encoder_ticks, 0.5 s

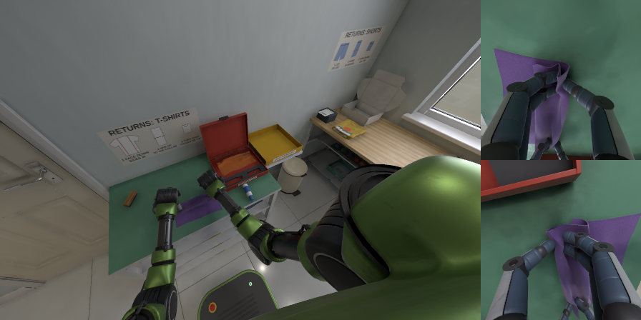R joints -17 14 87 -15 -62 -157, 601 -85 799, 1 0 -100, -100 5 -1, 10, tips 0 -17 145, 12 11 147, -12 10 147. L joints -16 12 89 -15 -63 -157, 592 102 798, 0 0 -100, 100 9 0, 4, tips 0 11 146, 12 -11 146, -12 -10 146. Torso joints 612. Base. Camera 102 -34 1615, 60 -29 -75, -43 -90 0
1851,2204,3032,1880,1339,259,10,0,-17,145,12,11,147,-12,10,147,1867,2184,3058,1879,1327,263,4,0,11,146,12,-11,146,-12,-10,146,612,0,0,2048

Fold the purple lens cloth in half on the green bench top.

1852,2205,3043,1884,1322,253,0,0,-17,146,12,1,146,-12,5,146,1868,2186,3070,1880,1312,257,0,0,9,146,12,-4,147,-12,-2,147,611,0,0,2048
